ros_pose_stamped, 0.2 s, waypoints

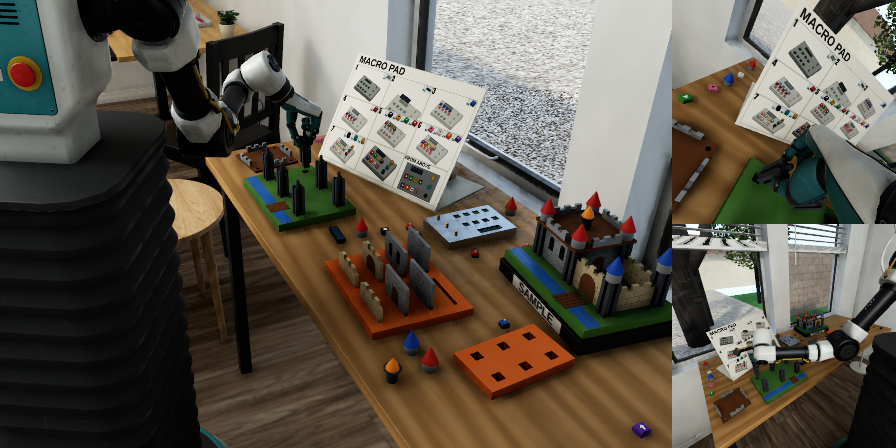R 571 -361 107, -1 -1 -100, 48 -88 1, 7, tips 15 31 124, 16 61 125, 6 45 63, -10 42 56, -22 41 51. Base. Camera -915 -538 728, 86 6 -50, 7 -100 0
pose: {position: {x: 0.5709, y: -0.3609, z: 0.1067}, orientation: {x: 0.969, y: 0.246, z: -0.005, w: 0.006}}
gripper: {position: 0.0068}
thumb: {thumb_x: 0.0152, thumb_y: 0.0312, thumb_z: 0.1243}
index: {index_x: 0.0160, index_y: 0.0607, index_z: 0.1254}
middle: {middle_x: 0.0064, middle_y: 0.0452, middle_z: 0.0625}
ring: {ring_x: -0.0101, ring_y: 0.0424, ring_z: 0.0559}
little: {little_x: -0.0219, little_y: 0.0413, little_z: 0.0505}
base: {forward: 0.0000, left: 0.0000, turn_left: 0.000}

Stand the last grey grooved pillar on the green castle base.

pose: {position: {x: 0.5714, y: -0.3610, z: 0.1067}, orientation: {x: 0.969, y: 0.245, z: -0.003, w: 0.006}}
gripper: {position: 0.0000}
thumb: {thumb_x: 0.0171, thumb_y: 0.0486, thumb_z: 0.1190}
index: {index_x: 0.0185, index_y: 0.0437, index_z: 0.1193}
middle: {middle_x: 0.0063, middle_y: 0.0453, middle_z: 0.0624}
ring: {ring_x: -0.0106, ring_y: 0.0419, ring_z: 0.0566}
little: {little_x: -0.0215, little_y: 0.0414, little_z: 0.0504}
